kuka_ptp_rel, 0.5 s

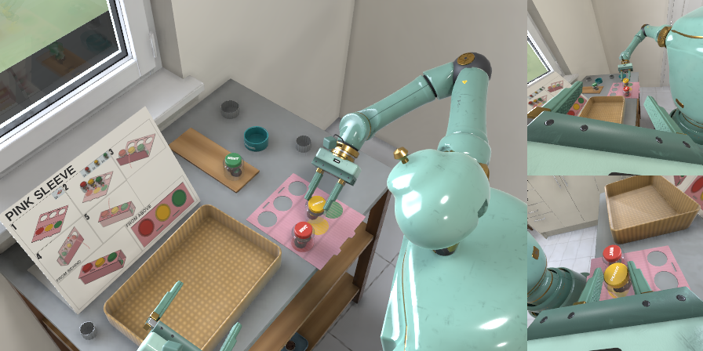R joints 27 99 -41 127 -40 39 -100, 398 -260 96, 23 81 -54, 96 -28 -1, 44. L joints 61 54 -16 104 -71 94 -101, 477 205 338, -7 -98 -17, -90 13 -41, 110. Torso joints 198. Base. Camera 243 558 1189, 22 -60 -77, -94 -34 -1

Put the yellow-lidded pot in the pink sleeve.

R: PTP_REL {A1 0.44, A2 1.26, A3 -1.56, A4 0.61, A5 1.58, A6 0.80, A7 -3.25}
R: GRIP(36.3)
